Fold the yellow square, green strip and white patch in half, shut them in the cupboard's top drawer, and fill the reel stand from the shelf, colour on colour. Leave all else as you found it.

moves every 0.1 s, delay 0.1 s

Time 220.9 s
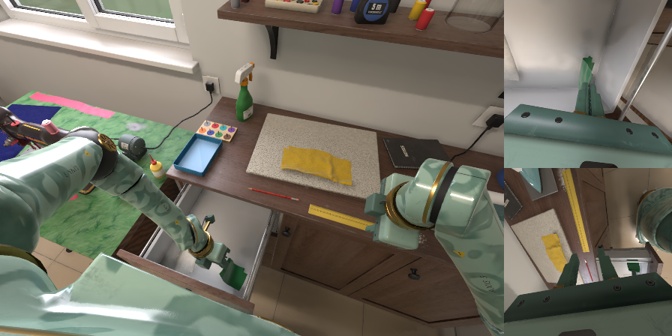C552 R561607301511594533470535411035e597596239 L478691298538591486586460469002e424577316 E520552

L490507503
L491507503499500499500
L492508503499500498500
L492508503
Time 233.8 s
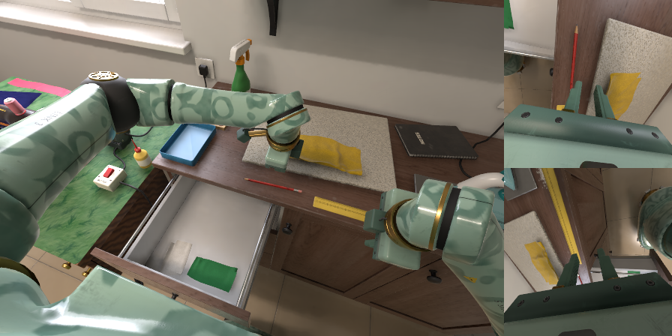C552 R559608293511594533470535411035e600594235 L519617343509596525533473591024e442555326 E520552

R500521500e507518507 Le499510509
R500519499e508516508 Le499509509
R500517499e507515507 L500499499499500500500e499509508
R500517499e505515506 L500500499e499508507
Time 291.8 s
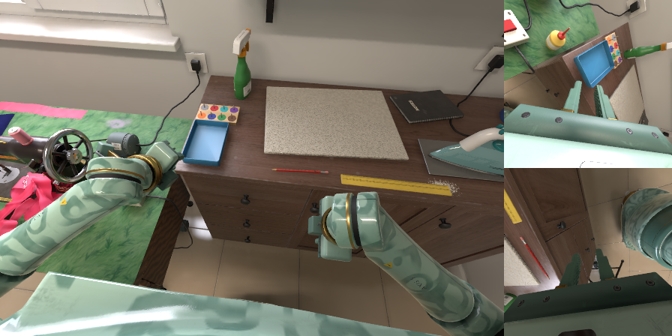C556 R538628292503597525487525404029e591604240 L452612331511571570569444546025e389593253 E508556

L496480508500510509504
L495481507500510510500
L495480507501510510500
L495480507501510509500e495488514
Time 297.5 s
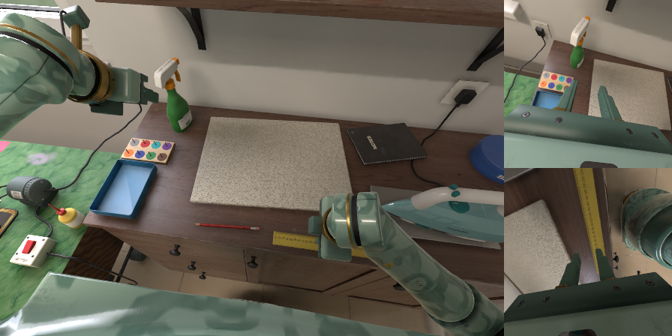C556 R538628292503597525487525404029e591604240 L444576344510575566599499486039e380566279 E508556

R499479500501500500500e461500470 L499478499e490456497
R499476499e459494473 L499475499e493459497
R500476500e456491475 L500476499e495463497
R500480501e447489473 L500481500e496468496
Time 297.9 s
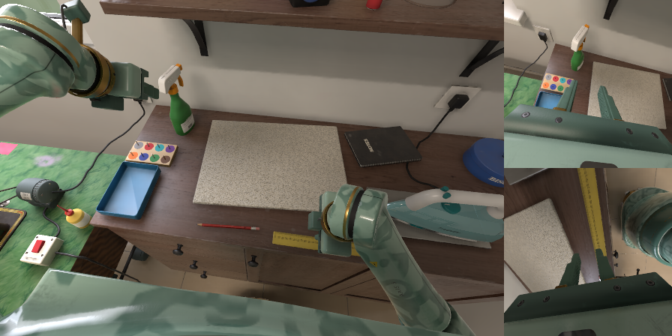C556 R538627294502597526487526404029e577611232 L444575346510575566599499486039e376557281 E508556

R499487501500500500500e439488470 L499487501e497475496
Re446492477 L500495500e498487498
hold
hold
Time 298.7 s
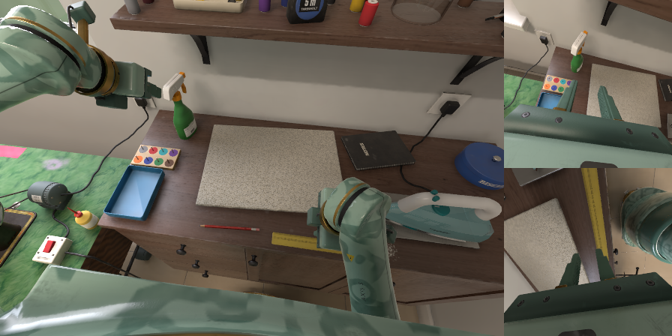C556 R539628296503597525487525404029e553613222 L445576348510575566599499486039e375553282 E508556

E523449
E534426
E536421
E528439
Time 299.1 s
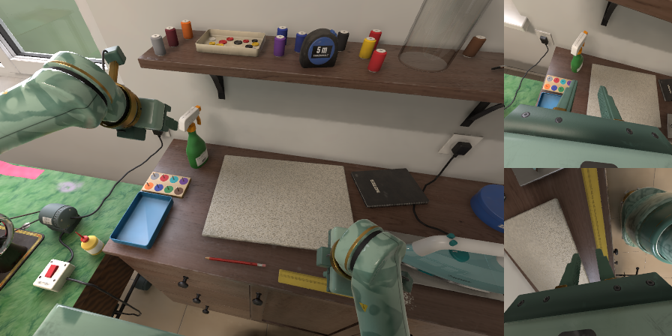C546 R544632290505597525480525405029e552617215 L454580349515575565598499478039e380557289 E512546

hold
hold
hold
hold
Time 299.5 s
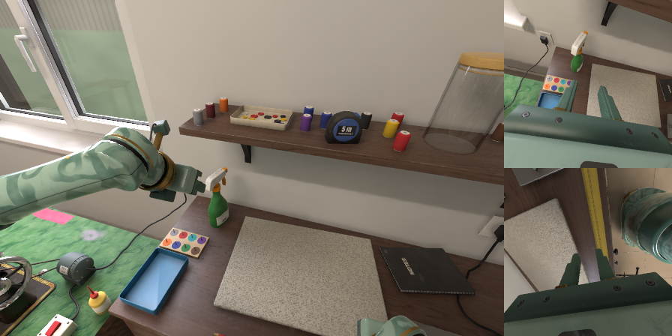C535 R550637284507597524470525408029e550621208 L466584351521575563595499469039e386562298 E518534

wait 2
L500499500
L499494502
L498486504
L498477508
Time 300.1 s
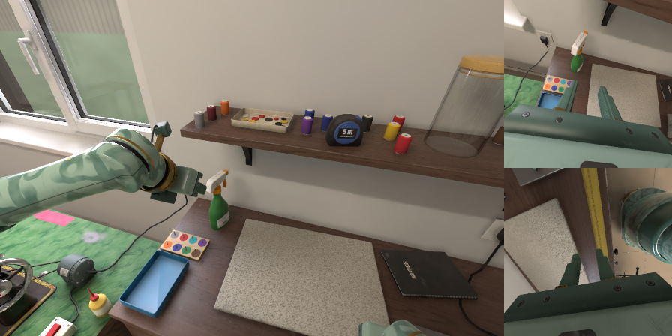C534 R550637283507597524470525408029e550621208 L466584351522575563595499468039e386561298 E518534

L497470511
L497467512
L497466512501500500500
L497466512
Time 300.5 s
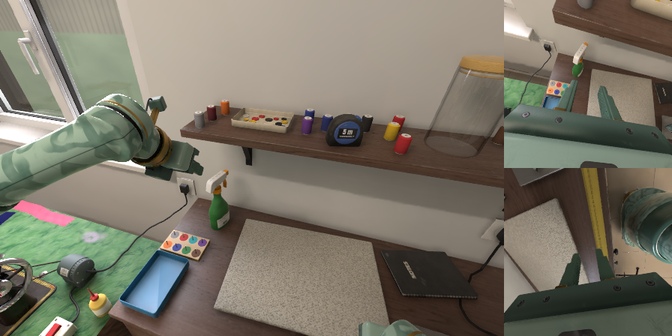C534 R550637283507597524470525408029e550621208 L465572355522575563595499468039e388557301 E518534

L497467513
L497470516
L498474519
L499478523
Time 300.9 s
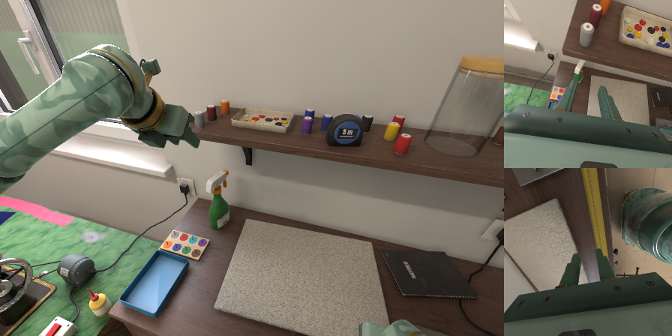C534 R550637283507597524470525408029e550621208 L463558362521574563595500468039e392552306 E518534

L499481527
L500484530
L501486531
L501490524
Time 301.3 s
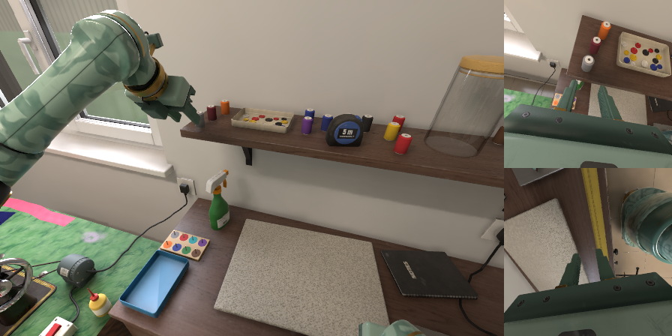C534 R550637283507597524470525408029e550621208 L463549373522575563595500468039e399550311 E518534

L500493516
L500496507
L499498502
hold
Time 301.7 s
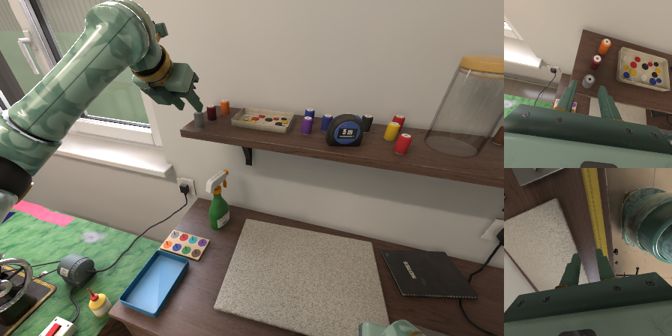C534 R550637283507597524470525408029e550621208 L464547381522575563595500468039e403549314 E518534

hold
L501502501
L502505503
L503507505
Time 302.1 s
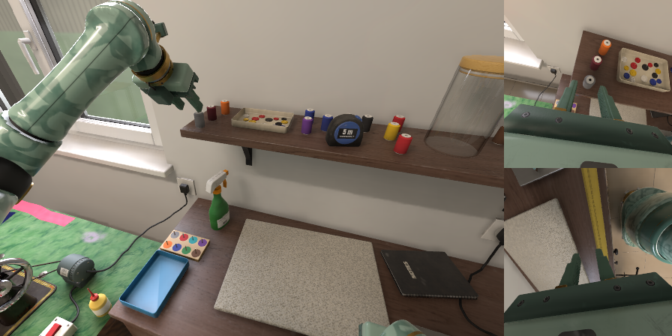C534 R550637283507597524470525408029e550621208 L464547381522574563595500468039e403549314 E518534

L503508507
L503509507
L503509506
L502508506
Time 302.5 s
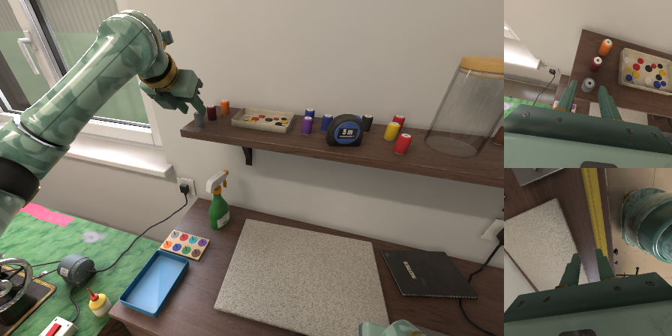C534 R550637283507597524470525408029e550621208 L465550384522574563595500468039e405551314 E518534

L502508507
L502507506
L503505504
L501503502
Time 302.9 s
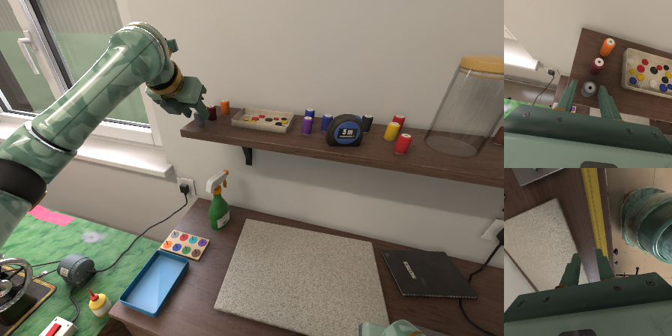C534 R550637283507597524470525408029e550621208 L466554387522574563595499468039e406553315 E518534

L500501500500501501500
hold
hold
L500499499500500500493
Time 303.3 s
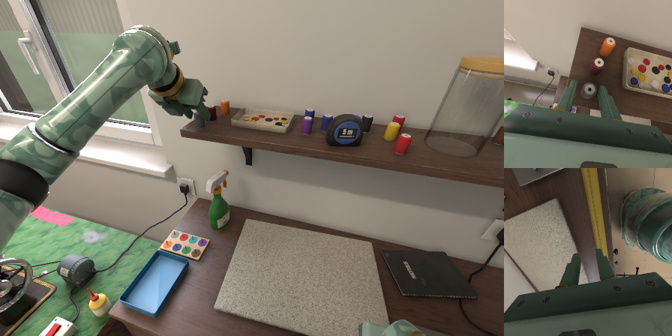C534 R550637283507597524470525408029e550621208 L466555388522574563595500467039e407553315 E518534

hold
L500500500500499500493
L500500500
L500499500501500500493
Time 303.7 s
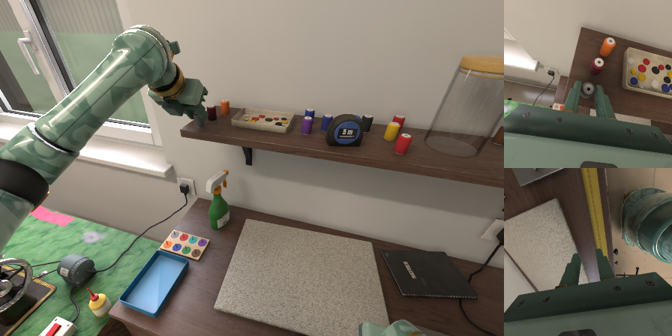C534 R550637283507597524470525408029e550621208 L466555388521575563595500468026e407553315 E518534

hold
hold
L500500499
L500500499500500500493
L500500500500500500504
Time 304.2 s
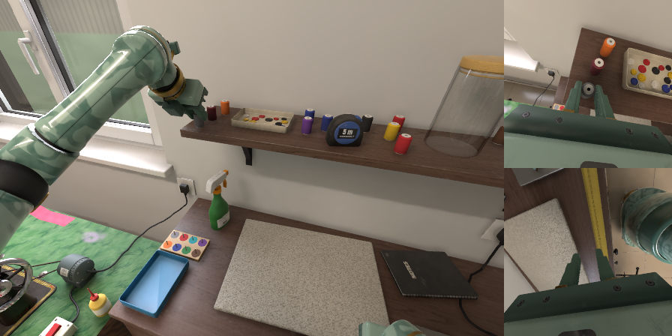C534 R550637283507597524470525408029e550621208 L466555388521574564595501468023e407554315 E518534

hold
hold
L500499499
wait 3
L500496500
L500493499
L498491495
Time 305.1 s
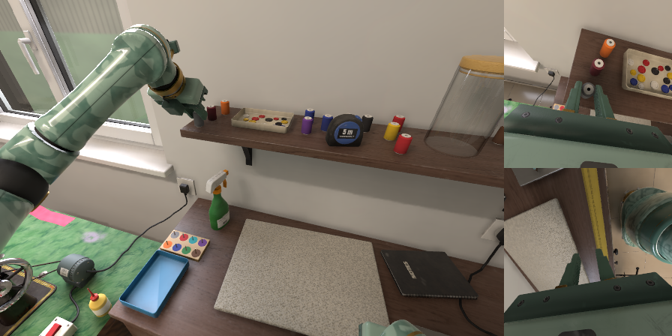C534 R550637283507597524470525408029e550621208 L466554388521574564595500468023e407553315 E518534

L495490490499499499500
L490493484499498499500
L488498478500498500500
L486502474500498500500
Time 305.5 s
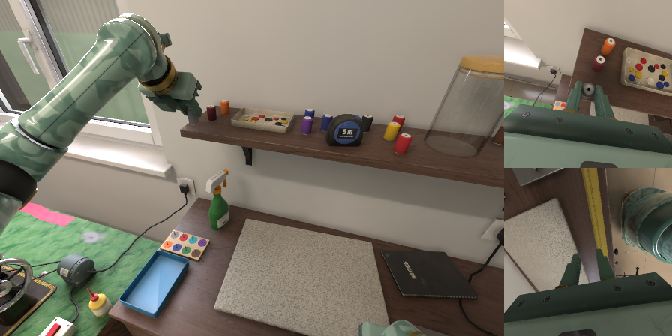C534 R550637283507597524470525408029e550621208 L463551383521574564595500470023e404551314 E518534

L485504474499497500500
L485506475499497500500
L485510478499497500500
L487516484499496500500
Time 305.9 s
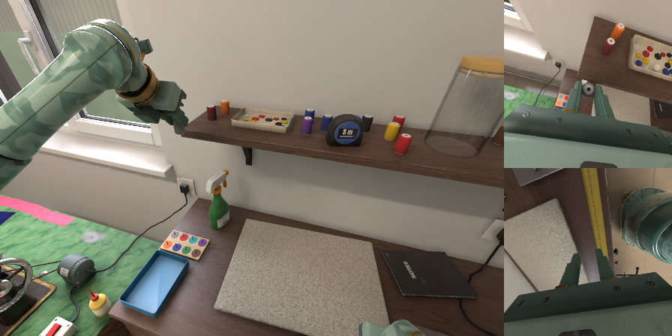C534 R550637283507597524470525408029e550621208 L457553372518574565597500474023e394551307 E518534

L488522490500495500500
L489526495500494500500
L490529497500494500500
L490529497500494501500
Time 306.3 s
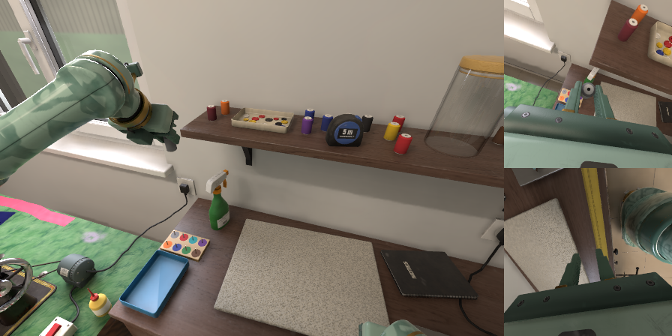C534 R550637283507597524470525408029e550621208 L451563368513574566598499482023e387553301 E518534

L490529497500494501500
L490530498500494500500
L490530498500494500500
L490530497500494500500
